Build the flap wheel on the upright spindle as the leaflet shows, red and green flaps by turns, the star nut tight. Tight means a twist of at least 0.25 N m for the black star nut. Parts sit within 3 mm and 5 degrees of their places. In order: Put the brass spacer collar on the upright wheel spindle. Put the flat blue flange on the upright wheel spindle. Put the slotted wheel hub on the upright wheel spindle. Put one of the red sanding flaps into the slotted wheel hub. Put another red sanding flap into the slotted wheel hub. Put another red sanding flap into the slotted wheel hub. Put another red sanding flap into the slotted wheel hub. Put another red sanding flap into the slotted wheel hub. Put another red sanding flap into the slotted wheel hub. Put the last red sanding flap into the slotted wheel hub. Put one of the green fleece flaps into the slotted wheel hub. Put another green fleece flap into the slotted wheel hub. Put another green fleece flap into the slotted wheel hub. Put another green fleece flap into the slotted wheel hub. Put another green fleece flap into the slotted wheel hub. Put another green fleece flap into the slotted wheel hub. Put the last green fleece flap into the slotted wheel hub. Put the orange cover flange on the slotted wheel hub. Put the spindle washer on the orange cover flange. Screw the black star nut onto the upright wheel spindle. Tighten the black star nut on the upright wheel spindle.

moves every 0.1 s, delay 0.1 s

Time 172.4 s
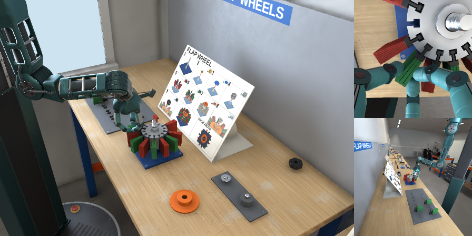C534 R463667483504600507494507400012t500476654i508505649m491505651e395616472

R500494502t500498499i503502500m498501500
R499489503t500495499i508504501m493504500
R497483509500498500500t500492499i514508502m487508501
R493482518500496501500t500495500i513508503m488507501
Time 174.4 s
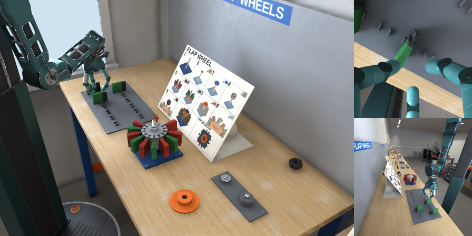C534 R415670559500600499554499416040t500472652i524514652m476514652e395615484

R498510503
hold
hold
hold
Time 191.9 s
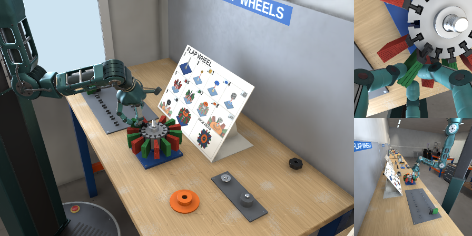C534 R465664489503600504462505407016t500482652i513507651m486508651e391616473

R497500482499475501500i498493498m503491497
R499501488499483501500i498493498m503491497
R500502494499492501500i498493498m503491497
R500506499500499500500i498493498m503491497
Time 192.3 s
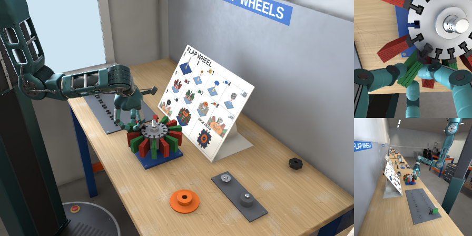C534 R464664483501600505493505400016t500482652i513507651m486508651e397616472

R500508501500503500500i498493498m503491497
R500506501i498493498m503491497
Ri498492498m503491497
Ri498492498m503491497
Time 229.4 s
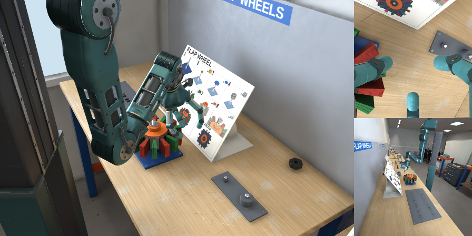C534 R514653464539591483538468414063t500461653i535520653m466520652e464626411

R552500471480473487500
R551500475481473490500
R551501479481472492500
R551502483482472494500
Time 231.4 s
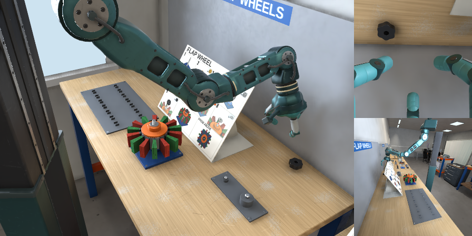C534 R593648466522591534477471593063t500461653i535520653m466520652e516600433

R515478493480457503500
R515478490480460503500
R514479489482467502500
R513481490485473501500
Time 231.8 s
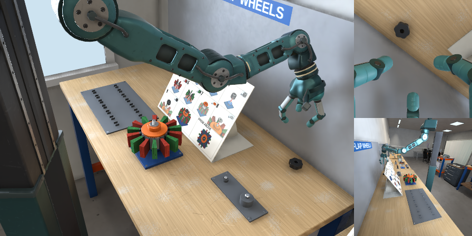C534 R599639462503599514428493569063t500461653i535520653m466520652e525588437

R510485493490482501500
R507489497494489500500
R504494499497495500500
R502497500
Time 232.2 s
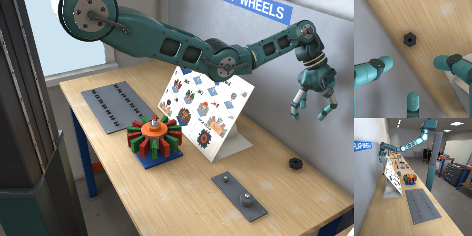C534 R603633460501600501414500551063t500461653i535520653m466520652e528582439

R502498500
R501499500500500500500
hold
hold
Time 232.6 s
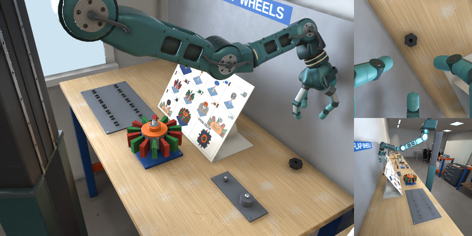C534 R603633460500600500413500550063t500461653i535520653m466520652e529581439

hold
R500502500
R500506500e500506500
R500512500e500513500
R500517500e500519500
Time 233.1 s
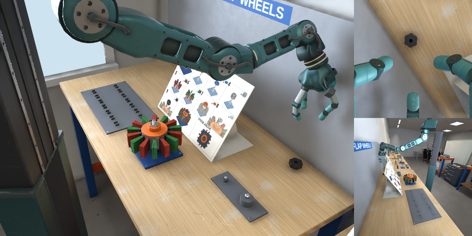C534 R603635460500600500413500550063t500461653i535520653m466520652e529581439

R500522500e500522500
R500527500e499523500
R500527500e499522500
R500523500e500521500
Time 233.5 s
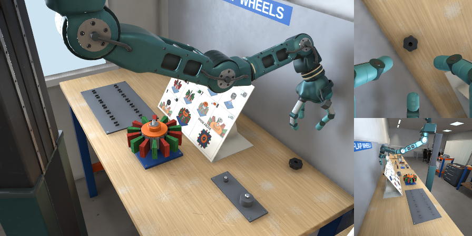C534 R603645460500600500413500550063t500461653i535520653m466520652e529590439

R500521500e500522500
R500523500e500523500
R500523500e500523500
R500522500e500523500
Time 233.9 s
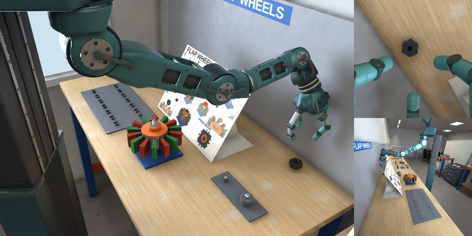C534 R603654460500600500413500550063t500461653i535520653m466520652e529599439

R500522500e500523500
R500522500e500523500
R500523500e500523500
R500523500e500523500
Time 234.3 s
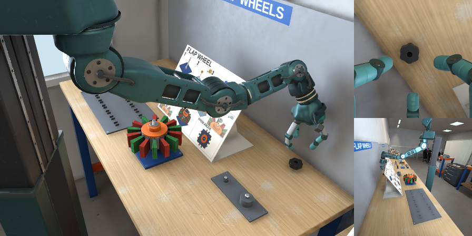C534 R603664460500600500413500550063t500461653i535520653m466520652e529609439

R500522500e500523500
R500523500e500523500
R500522500e500523500
R500520500e500523500
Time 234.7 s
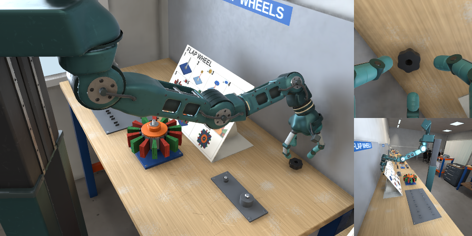C534 R603673460500600500413500550063t500461653i535520653m466520652e529618439

R500516500e500522500
R500510500e500515500
R500505500
R500501500
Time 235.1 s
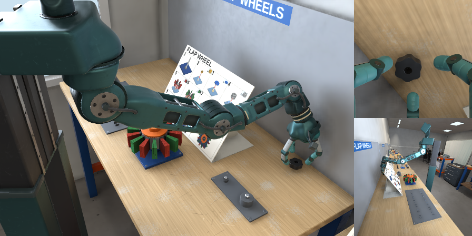C534 R603679460500600500413500550063t500461653i535520653m466520652e529627439

hold
hold
hold
R502502501t500505500i496497500m504498500
R504504502
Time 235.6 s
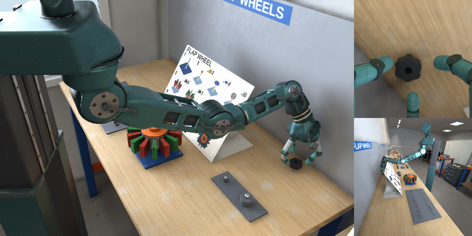C534 R603679460500600500413500550063t500461653i535520653m466520652e529627439

R505506503t500505500i496497500m504498500
R504510502t500505500i496497500m504498500
R503513501t500505500i496498500m504498500
R501515500t500505500i496497500m504498500
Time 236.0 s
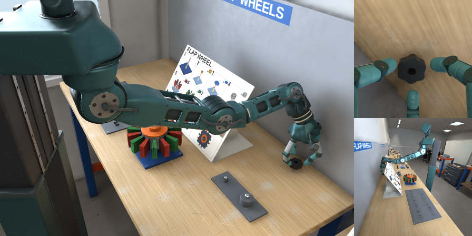C534 R605682461500600500413500550052t500467653i530517652m470517652e531623440

R500511500t500505500i496498500m504498500
R500506501t500505500i496498500m504498500
Rt500501500i499500500m500500501
Rt500506498i492495497m507496498
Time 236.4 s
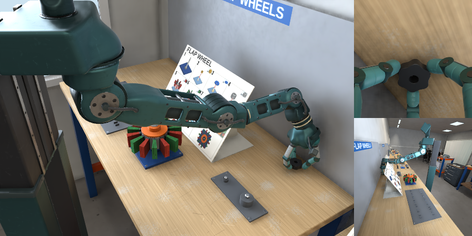C534 R605686461500600500413500550043t500472653i526515653m474515652e531622441

Rt500512495i484491493m515491493
R500501500t500517493i479488490m521488490
hold
Rm519489491
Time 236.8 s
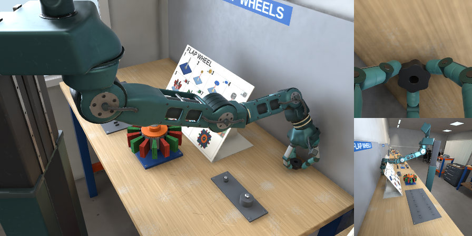C534 R605686461500600500413500550039t500473652i525514652m475514652e531622441

hold
R500498500
R500493500e500491500
R500487500e501484500
R500481500e501479500
R499478499e500479500
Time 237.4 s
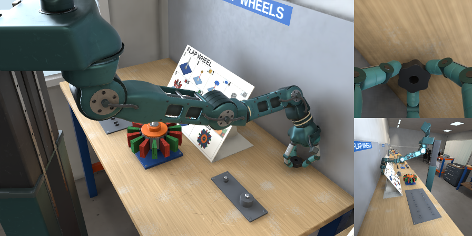C534 R606683461500600500413500550039t500474652i524514652m475514652e531619441

R500473500e500477500
R500470500e500477500
R500472500e500477500
R500475500e500477500
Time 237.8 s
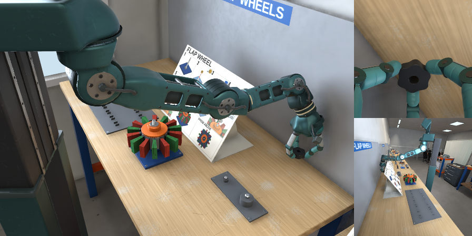C534 R605673461500600500413500550039t500474652i524514652m475514652e531610441

R499478500e500478500
R500477500e500477500
R500477500e500477500
R500477500e500477500
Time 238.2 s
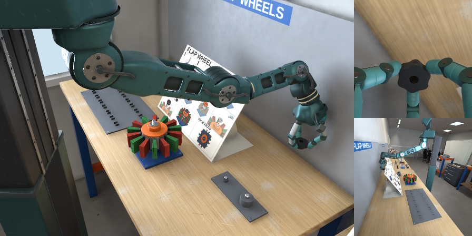C534 R605663461500600500413500550039t500474652i524514652m475514652e531601440

R500477500e500477500
R500479500e500477500
R500478500e500477500
R500476500e500477500
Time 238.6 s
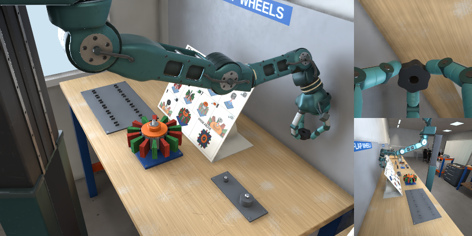C534 R605653461500600500413500550039t500474652i524514652m475514652e531591441

R500476500e500477500
R500478500e500477500
R500479499e500478500
R500477499e500478500
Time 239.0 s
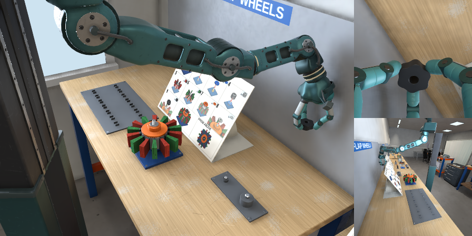C534 R605644461500600500413500550039t500474652i524514652m475514652e531581441

R499477500e500478500
R499478500e500476501
R500480500e501475501
R500483500e501475501
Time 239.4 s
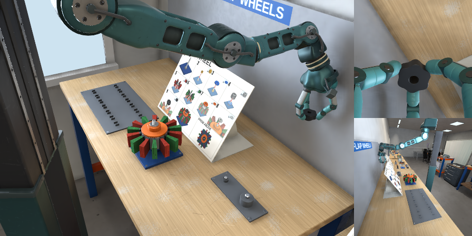C534 R605634461500600500413500550039t500474652i524514652m475514652e531572440

R500488500e501483500
R500493500e500493500
hold
hold
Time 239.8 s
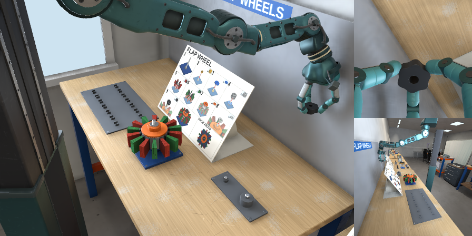C534 R605629461500600500413500550039t500474652i524514652m475514652e531565441

hold
hold
R497499500500499500500
R492500501500497500500
R481501504500493500500
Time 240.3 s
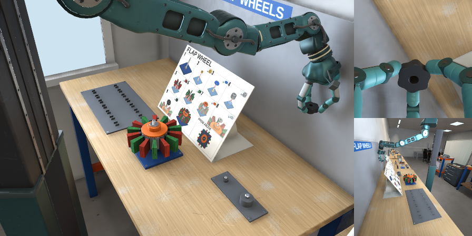C534 R605629461500600500413500550039t500474652i524514652m475514652e531566440

R472500506500489500500
R462499507500486500500
R454499508500483501500
R448500510500481501500
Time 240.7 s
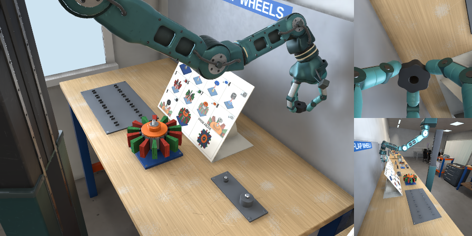C534 R595629463501600500407501537039t500474652i524514652m475514652e520583438

R444500511500479501500
R441500511500478500500
R439500512500477500500
R439500512500477501500
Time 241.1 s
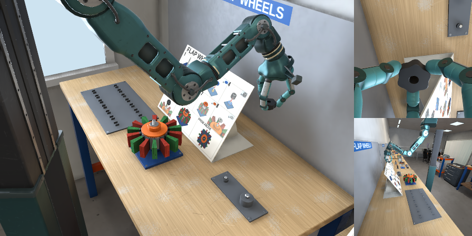C534 R572629467501600500400501508039t500474652i524514652m475514652e504599434

R439500512499477501500
R439500512499477501500
R440500512500477501500
R440500512500478502500
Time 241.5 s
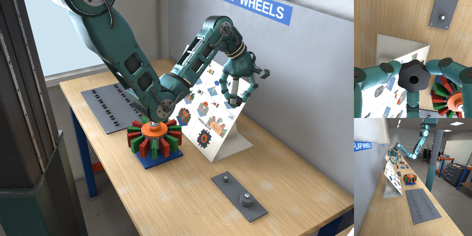C534 R546629471501600499403501475039t500474652i524514652m475514652e487608430

R440500512500478501500
R440500513500477501500
R439502513500477501500
R439507513500477501500
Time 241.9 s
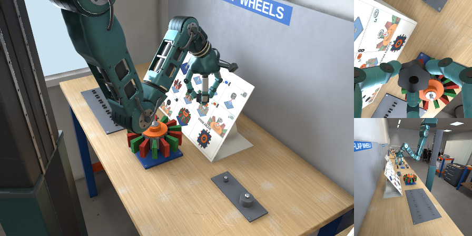C534 R521629475501600499416501446039t500474652i524514652m475514652e475613424

R439520513500477501500
R442531512500478502500
R448539510500481502500
R459538509501485501500
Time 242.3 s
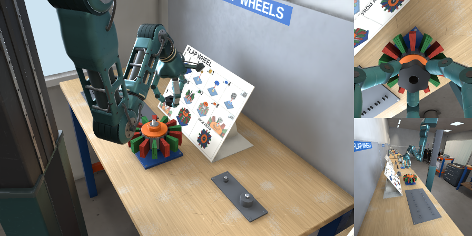C534 R496636480501600499438500422039t500474652i524514652m475514652e464615415

R474529506501491501500
R487517504501496501500
R496508503501498501500
hold
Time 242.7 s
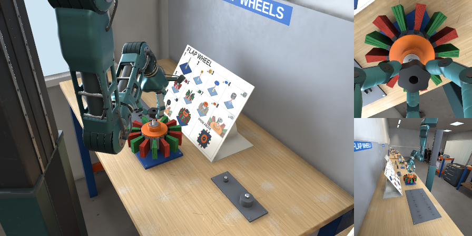C534 R484648481501600499450500413039t500474652i524514652m475514652e461616407

hold
hold
R499502500501500501500
R500504500
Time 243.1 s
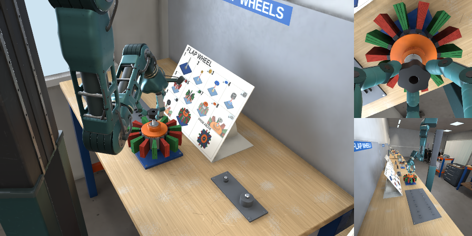C534 R484649482500600500451500413039t500474652i524514652m475514652e461616407

R500505499500501501500
R500504500
R500504500
R500505500
